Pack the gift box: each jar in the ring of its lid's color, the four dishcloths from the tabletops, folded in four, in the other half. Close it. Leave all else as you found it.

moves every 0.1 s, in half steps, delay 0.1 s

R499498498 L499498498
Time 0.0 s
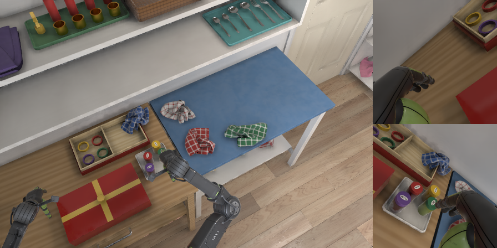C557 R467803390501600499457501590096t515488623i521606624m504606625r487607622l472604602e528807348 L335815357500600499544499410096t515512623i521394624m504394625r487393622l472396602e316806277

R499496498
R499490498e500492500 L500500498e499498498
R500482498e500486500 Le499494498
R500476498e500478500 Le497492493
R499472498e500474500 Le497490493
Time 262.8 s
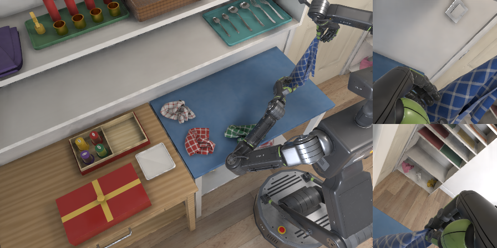C557 R639736516500600501588499547000t517544625i522554627m503547626r488547622l472549609e685696470 L619793497585521548549500413028t515474624i521432625m504431625r488431621l472429609e545815400

hold
hold
hold
hold
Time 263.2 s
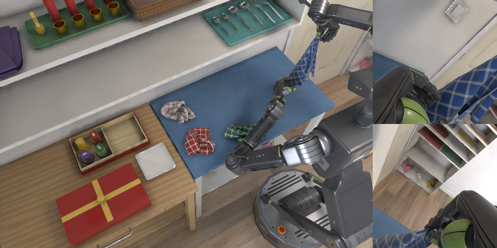C557 R639736516500600501588499547000t517544625i522554627m503547626r488547622l472549609e685696470 L619793497585521548549500413028t515474624i521432625m504431625r488431621l472429609e545815400

hold
hold
hold
hold
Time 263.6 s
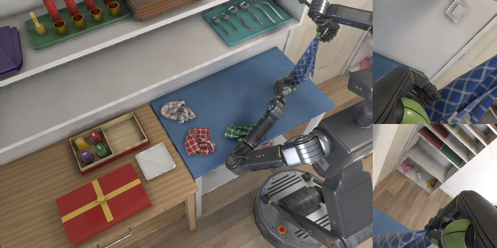C557 R639736516500600501588499547000t517544625i522554627m503547626r488547622l472549609e685696470 L619793497585521548549500413028t515474624i521432625m504431625r488431621l472429609e545815400

hold
hold
hold
hold
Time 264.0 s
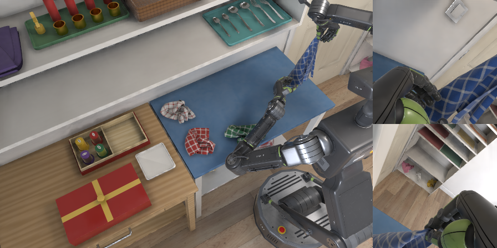C557 R639736516500600501588499547000t517544625i522554627m503547626r488547622l472549609e685696470 L619793497585521548549500413028t515474624i521432625m504431625r488431621l472429609e545815400

hold
hold
hold
hold
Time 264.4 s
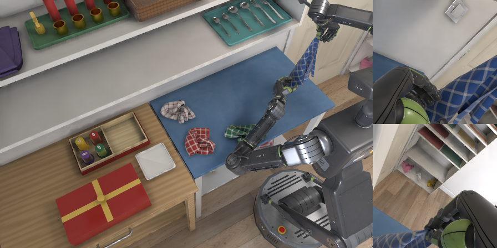C557 R639736516500600501588499547000t517544625i522554627m503547626r488547622l472549609e685696470 L619793497585521548549500413028t515474624i521432625m504431625r488431621l472429609e545815400

hold
hold
hold
L513500499500496500500i500499500r500502500l501502500
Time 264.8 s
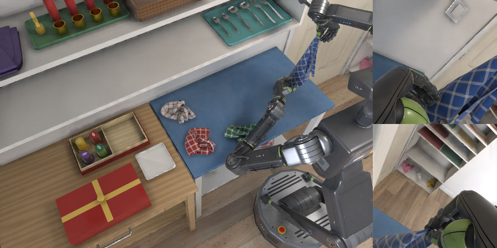C557 R639736516500600501588499547000t517544625i522554627m503547626r488547622l472549609e685696470 L619793497585521548549500413028t515474624i521432625m504431625r488431621l472429609e545815400

L523502497500494500500t500496500i500502500m500501500
L530504495500492500500t500499500m500502500
L530504497500492500500t500496500i500502500l500501500
L531504501500492500500t500502500i500499500m501500500
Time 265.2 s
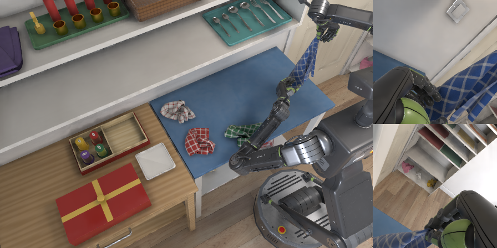C557 R639736516500600501588499547000t517544625i522554627m503547626r488547622l472549609e685696470 L623795497583521552553500415024t515472624i521433625m504432625r488433621l473431609e549820402

L530504503500492500500t500496500i500502500m500501500
L527504508500490500500t500501500i500501500
L524504512500490500500
L523504516500492500500
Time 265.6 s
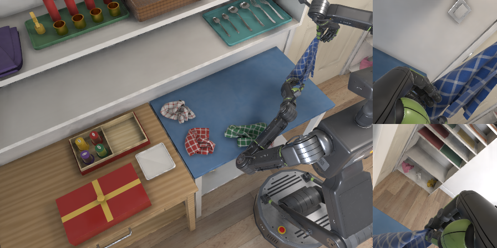C557 R639736516500600501588499547000t517544625i522554627m503547626r488547622l472549609e685696470 L628796498580521556557500418022t515470624i521434625m504433625r488433621l473431609e558827406

L521502517502492500500
L519502515500492500500e528512521
L516502510500494500500e519508517
L509498506e512504509
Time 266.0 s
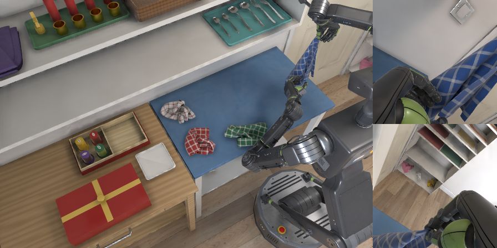C557 R639736516500600501588500547000t517544625i522554627m503547626r488547622l472549609e685696470 L632797502576521561563500422023t515472624i521434625m504434625r488433621l473431609e566831410

hold
hold
hold
hold
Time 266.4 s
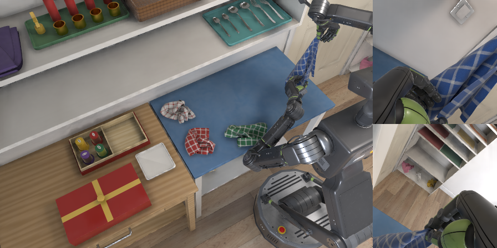C557 R639736516500600501588499547000t517544625i522554627m503547626r488547622l472549609e685696470 L633797503576520562563500423023t515472624i521434625m504434625r488433621l473431609e568832411

hold
L500500498
hold
L500498498
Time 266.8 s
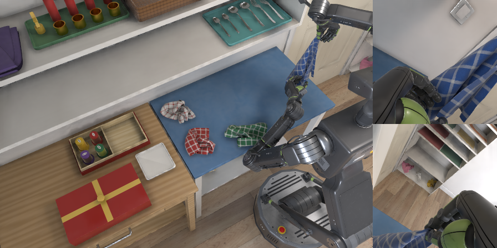C557 R639736516500600501588500547000t517544625i522554627m503547626r488547622l472549609e685696470 L633797503576520562563500422023t515472624i521434625m504434625r488433621l473431609e568832411

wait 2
L507500504
L516502510500502500500
L520502513500504500500
L519502515500504500500
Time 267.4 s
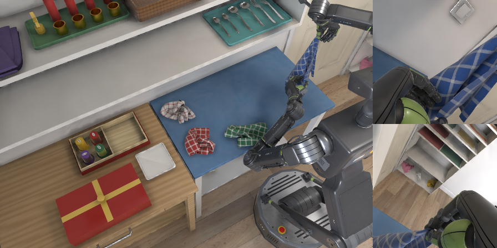C557 R639736516500600501588500547000t517544625i522554627m503547626r488547622l472549609e685696470 L634797504576520561563500422023t515472624i521434625m504434625r488433621l473431609e569832412

L518500512500504500500
L514500509
L509500504
hold
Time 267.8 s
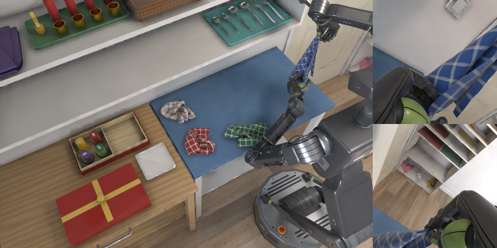C557 R639736516500600501588500547000t517544625i522554627m503547626r488547622l472549609e685696470 L637798506578520559561500421023t515472624i521434625m504434625r488433621l473431609e571832415

hold
hold
hold
hold
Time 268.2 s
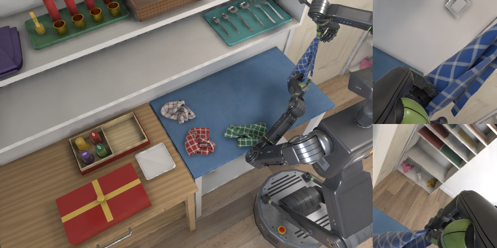C557 R639736516500600501588500547000t517544625i522554627m503547626r488547622l472549609e685696470 L638798507578520559561500421023t515472624i521434625m504434625r488433621l473431609e571833415

hold
hold
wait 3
Lt500497500i500504500m500505500r500504500l500505500
hold
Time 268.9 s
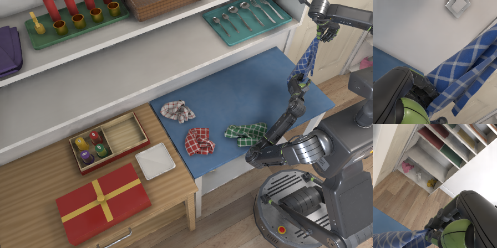C557 R639736516500600501588500547000t517544625i522554627m503547626r488547622l472549609e685696470 L638798507578520559561500421023t515472624i521434625m504434625r488433621l473431609e571833415

Lt500497500i500504500m500505500r500504500l500505500
Lt500497500i500504500m500505500r500505500l500505500
Lt500497500i500504500m500505500l500505500
Li500504500m500505500r500505500l500505500
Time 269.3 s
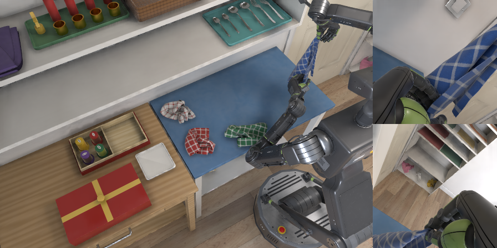C557 R639736516500600501588500547000t517544625i522554627m503547626r488547622l472549609e685696470 L638798507578520559561500421013t515468624i521439625m504440625r488439621l472438609e571833415

Lt500497500i500504500m500505500r500505500l500505500
Lt500497500i500504500m500505500r500505500l500505500
Lt499497500i500505500m500505500r500505500l500505500
Lt499497500i500505500m500505500r500505500l500505500
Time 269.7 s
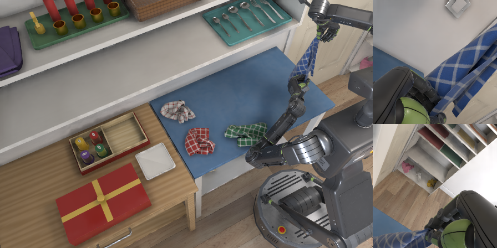C557 R639736516500600501588500547000t517544625i522554627m503547626r488547622l472549609e685696470 L638798507578520559561500421004t516465624i521444625m504447626r488445622l472444609e571833415

Lt500496501i500505500m500505500r500505500l500505500
Li500505500m500505500r500505500l501505500
Lt500495500i500505499r500504500
Lt500493499r500503500
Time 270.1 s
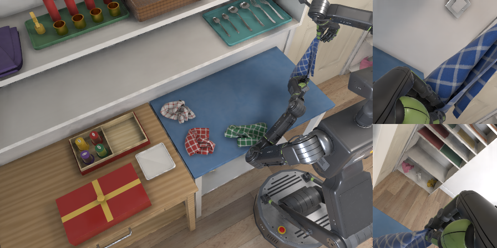C557 R639736516500600501588500547000t517544625i522554627m503547626r488547622l472549609e685696470 L638798507578520559561500421000t515463625i521448626m504452626r487451622l472450609e571833415

Lt500491499
Lt500491497i499505498m500503498
Lt501486495i499508497m501504497
Lt502481493i499511496m501506497
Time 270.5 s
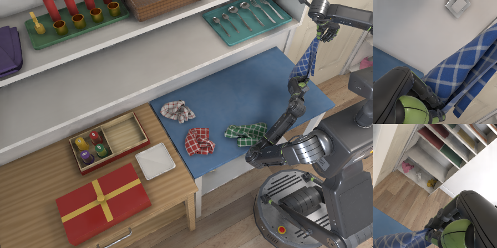C557 R639736516500600501588500547000t517544625i522554627m503547626r488547622l472549609e685696470 L638798507578520559561500421000t515462626i521450625m503452626r488453622l473451609e571833415

hold
hold
hold
L501500496
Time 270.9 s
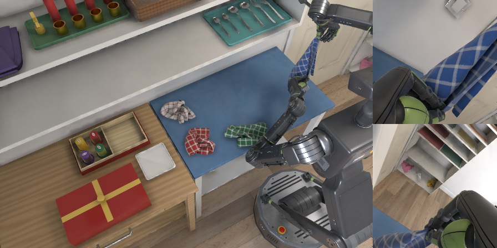C557 R639736516500600501588500547000t517544625i522554627m503547626r488547622l472549609e685696470 L638798507578520559561500421000t515460625i522452625m504453626r488453622l473451609e571833415

hold
hold
hold
hold
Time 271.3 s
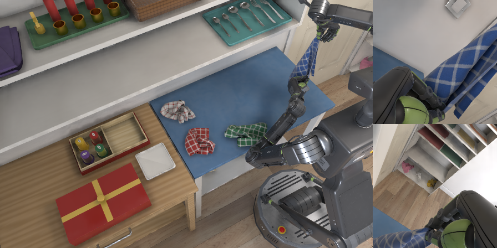C557 R639736516500600501588500547000t517544625i522554627m503547626r488547622l472549609e685696470 L638798507578520559561500421000t515460625i522452625m504453626r488453622l473451609e571833415

hold
hold
hold
hold
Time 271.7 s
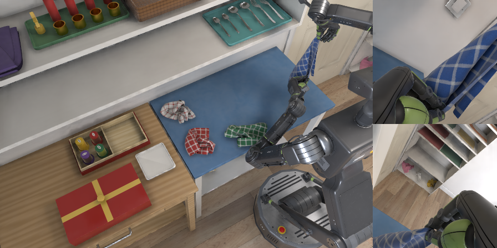C557 R639737516500600501588500547000t517544625i522554627m503547626r488547622l472549609e685696470 L638798507578520559561499421000t515460625i522452625m504453626r488453622l473451609e571833415

hold
hold
hold
hold
hold
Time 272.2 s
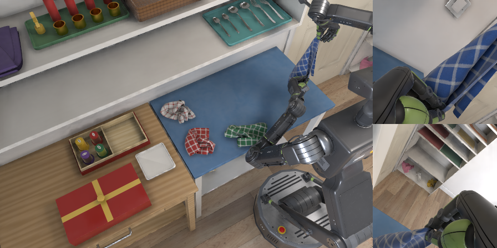C557 R639737516500600501588500547000t517544625i522554627m503547626r488547622l472549609e685696470 L638798507578520559561500421000t515460625i522452625m504453626r488453622l473451609e571833415

hold
hold
R506500499500492500500e512502509 L489492493498502508500
R510502502502484499500e527502517 L478486489494502517500
R514504503502476499500e536498512 L466480486493502523500
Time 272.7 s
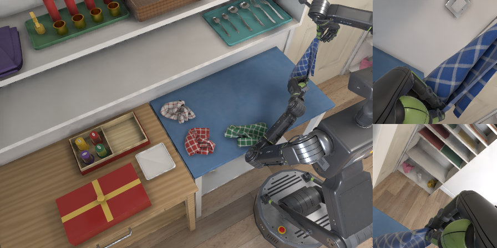C557 R640737516500600501587499549000t517544625i522554627m503547626r488547622l472549609e686696471 L637798507578522559560500420000t515460625i522452625m504453626r488453622l473451609e570832416

R516506504504470499500e544498514 L461478483492504527500
R516508502504466499500e549502520 L457476480489504530500
R514508503504466499500e547502517 L459472480489504530500
R514512503504466499500 L458470484489504530500
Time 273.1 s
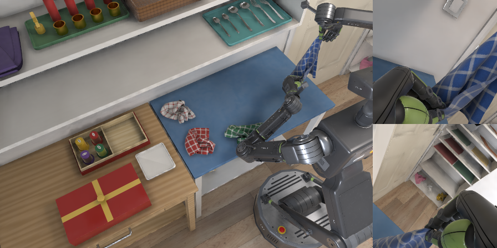C557 R642738517501600504575497566000t516544625i522554627m503547626r488547622l472549609e695696474 L628794503573541555558506419000t514460625i522452625m504453626r488453622l473451609e558822420

R514512501507468497500 L460470485489504530500
R512514501507468497500 L463470483489504530500
R510514500504466499500 L465468484491504531500
R508516500504466499500 L466468486491504531500e467432517
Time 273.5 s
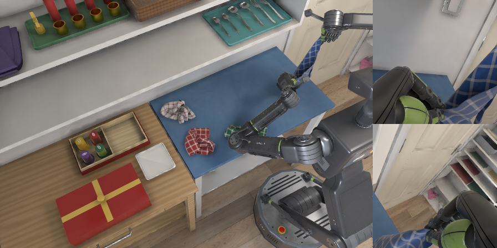C557 R645741518501600508559493580000t516544625i522554627m503547626r488547622l472549609e705696476 L620790500565558550555511417000t514460625i522452625m504453626r488453622l473451609e548808424

R509518498504466499500 L466466488489502530500
R507518497504468499500e541516520 L468466488489502530500
R507518497504468499500e540524530 L468466488489504530500
R505520497504468499500 L469466491489504530500
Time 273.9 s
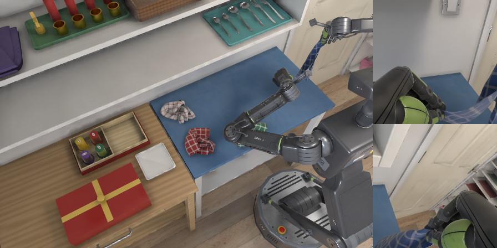C557 R646745518500599511537490592000t515544625i522553627m503547626r488547622l472549609e714699479 L612784497551574544550516415000t514460625i522452625m504453626r488453622l473451609e542794428

R505522497504466499500 L471464491489504530500
R503522497504466499500 L474462490489502530500
R501522494507468497500e533528524 L476462488489502530500
R499522494507468497500e532536532 L478462491491504531500e494428509
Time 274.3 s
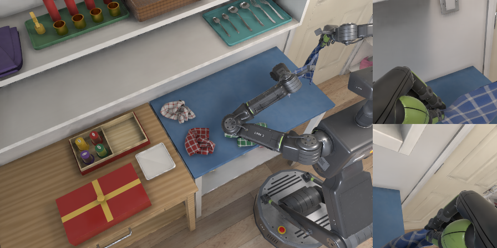C557 R647750518498599514513486598000t515544625i522553626m503547626r488547622l472549609e722703484 L604777495534587535544519412000t514460625i522452625m504453626r488453622l473451609e540781431

R497524495504466499500 L477462493489504530500e492420500
R497524493504466499500 L477460495489502530500e493420496
R496524491504468499500 L481462494489502528500e499422496
R496524491504472499500 L485466494492504525500e500430490
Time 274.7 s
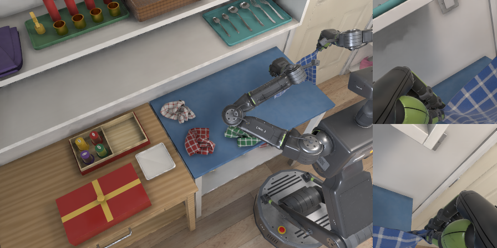C557 R646756518496598518485481597000t515544625i522553626m503547626r488547622l472549609e729710489 L597768492511596526537520409000t514460625i522452625m504453626r488453622l473451609e539764432

R496520493502476499500 L485470494493502523500e502440490
R497512495502482499500 L489478495494502517500e502452490
R497508495502488500500 L492484498497502512500e502468492
L494490499499500506500e501486496
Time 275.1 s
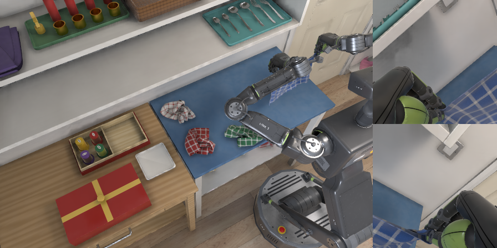C557 R645761517493598519468479592000t515544625i522553626m503548626r488547622l472549609e733714491 L594762491496598520531520407000t514460625i522452625m504453626r488453622l473451609e540751430

R500500498500498500500 Le500496498
L501498496
hold
hold
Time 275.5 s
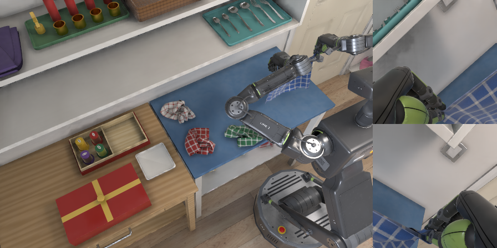C557 R644761516492598520465479591000t515544625i522553626m503548626r488547622l472549609e733715492 L593761491494598519531520407000t514460625i522452625m504454626r488453622l473451609e540749430

hold
hold
hold
hold
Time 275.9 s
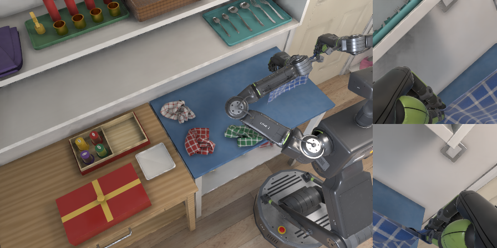C557 R644761516492598519465479591000t515544625i522553626m503548626r488547622l472549609e733715492 L593761491494598519531520407000t514460625i522452625m504454626r488453622l473451609e540749430

hold
hold
hold
hold
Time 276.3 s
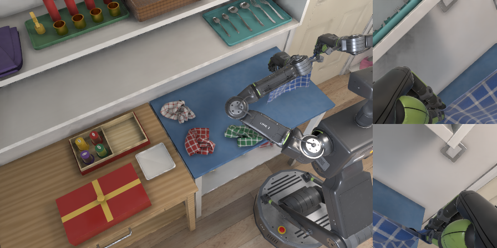C557 R644761516492598519465479591000t515544625i522553626m503548626r488547622l472549609e733715492 L593761491494598519531520407000t514460625i522452625m504454626r488453622l473451609e540749430

hold
hold
hold
hold
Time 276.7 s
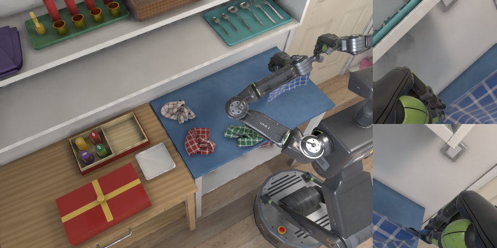C557 R644761516492598519465479591000t515544625i522553626m503548626r488547622l472549609e733715492 L593761491494598520531520407000t514460625i522451625m504454626r488453622l473451609e540749430

hold
hold
hold
hold
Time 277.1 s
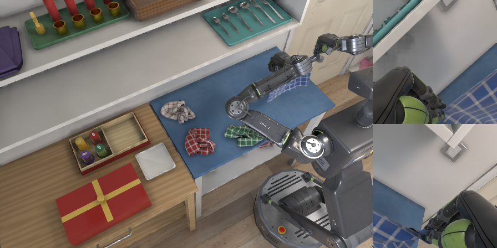C557 R644761517492598519465479591000t515544625i522553626m503548626r488547622l472549609e733715492 L593761491494598519531520407000t514460625i522451625m504453626r488453622l473451609e540749430

hold
hold
hold
hold
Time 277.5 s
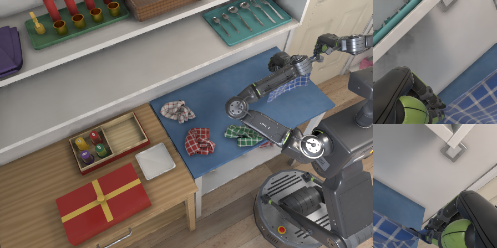C557 R644761517492598519465479591000t515544625i522553626m503548626r488547622l472549609e733715492 L593761491494598520531520407000t514460625i522452625m504453626r488453622l473451609e540749430

hold
hold
hold
hold
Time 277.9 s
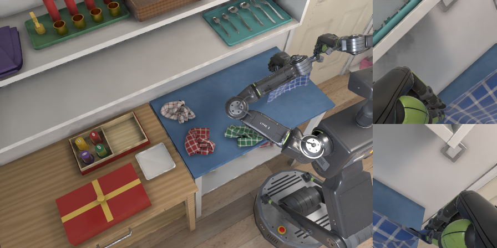C557 R644761516492598519465479591000t515544625i522553626m503548626r488547622l472549609e733715492 L593761491494598519531520407000t514460625i522452625m504453626r488453622l473451609e540749430

hold
hold
R496506509504498501500 L496506509504500501500
R489514520508496502500 L489514520508500502500
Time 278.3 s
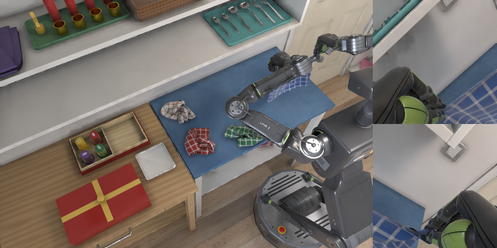C557 R644761516492598519465479591000t515544625i522553626m503548626r488547622l472549609e733715492 L593761491494598519531520407000t514460625i522452625m504453626r488453622l473451609e540749430

R485520529511496505500 L485520529511500505500
R482522533513496505500 L484522533513500505500
R482522533513494507500 L486522536514502503500
R482522533513494507500 L486522536514502503500
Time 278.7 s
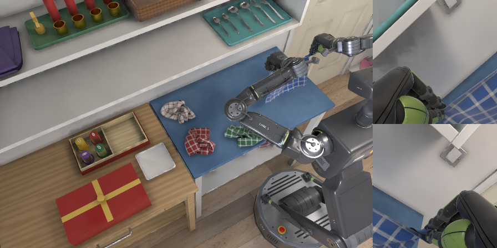C557 R641765523489596526463472589000t515544625i522553626m503548626r488547622l472549609e732718495 L590765498491596526530528409000t514460625i522452625m504454626r488453622l473451609e539753429

R480522534513494507500 L483522537515500506500
R479522536513494505500 L483522537515500506500
R479522536513496505500 L483522537514500503500
R479518536513496507500 L483518537514500503500
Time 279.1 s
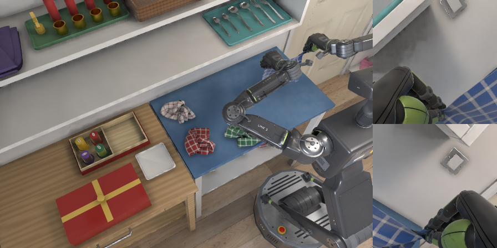C557 R637771531484593534461462584000t515544625i522552626m503548626r488547622l472549609e730722499 L586770507488593536529538412000t514460625i522452625m504454626r488453622l473451609e537759429

R481516539509496504500e484512515 L483516539510500502500
R481514539505498503500 L480514541506500501500
R478510540 L480512541504500501500
R480510541501500502500 L480512541e504506507
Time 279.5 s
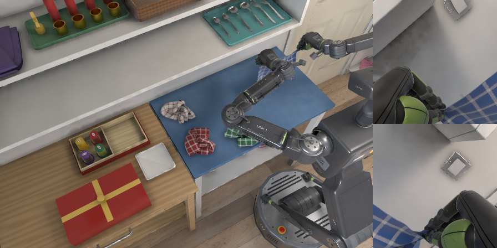C557 R632774540481590540460456580000t515543625i522552626m503548626r488547622l472549609e726725503 L582774516486590542528544415000t514460625i522452625m504454626r488453622l473451609e537764429

R480508541504500501500 L480508541504500501500
R480508541 L480506541
R481506539 L483506537
R482506535501500502500 L484506535502500500500
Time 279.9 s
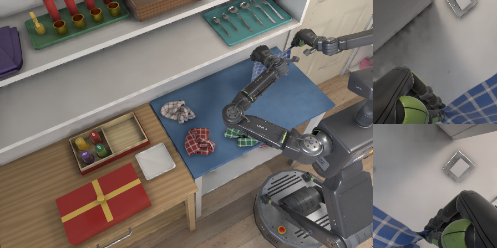C557 R627777550480589541461454580000t515543625i522552626m503548626r488547622l472549609e722728506 L577777525486589543528545415000t514460625i522452625m504454626r488453622l473451609e538766431

R486504525 L487504528504500501500
R492500517 L492502517
R496498507502500500500 L497498505
hold
